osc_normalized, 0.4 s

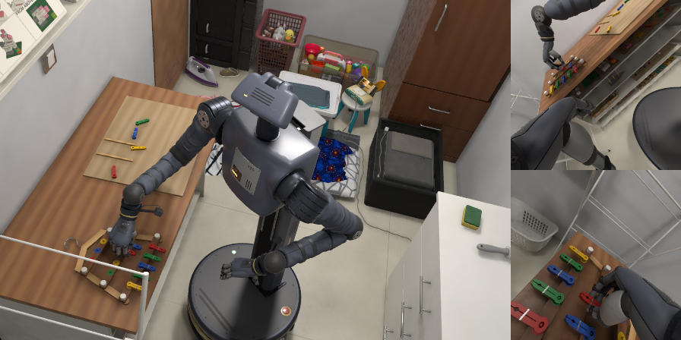R 472 -173 57, 0 0 -100, 85 53 -1, 10, tips 15 33 125, 22 59 125, 4 58 124, -11 48 115, -21 39 60. L 199 137 35, 0 0 -100, -50 86 0, 96, tips 15 12 123, 21 -106 124, 4 -106 125, -13 -107 122, -28 -104 102. Base. Camera 870 747 1622, -49 -46 -74, -77 63 11

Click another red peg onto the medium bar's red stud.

[0.002, 0.002, -0.003, 0.000, 0.000, 0.000, 1.00, 0.000, 0.000, 0.000, 0.000, 0.000, 0.000, 0.000, 0.000, 0.000, 0.000, 0.000, 0.000, 0.000, 0.000, 0.000, 0.000, 0.000, 0.000, 0.000, 0.000, 0.000, -1.00, 0.000, 0.000, 0.000, 0.000, 0.000, 0.000, 0.000, 0.000, 0.000, 0.000, 0.000, 0.000, 0.000, 0.000, 0.000, 0.000, 0.000, 0.000]
